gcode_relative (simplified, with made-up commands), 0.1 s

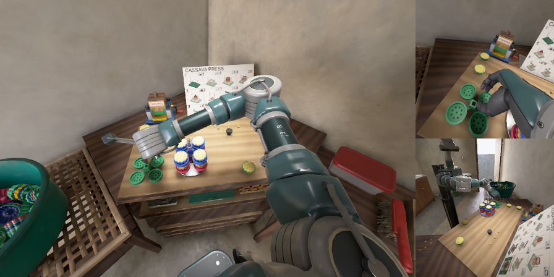R 541 22 104, 12 34 -93, 95 -32 0, 29, tips 15 25 124, 23 69 125, 7 69 125, -10 40 66, -21 39 59. Base. Head -28 46. Camera 125 -40 554, 61 -33 -72, -47 -88 0

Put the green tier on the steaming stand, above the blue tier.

G91 G1 X-0.9 Y3.6 Z-6.4 A0.0 B0.0 C0.0 S29.6
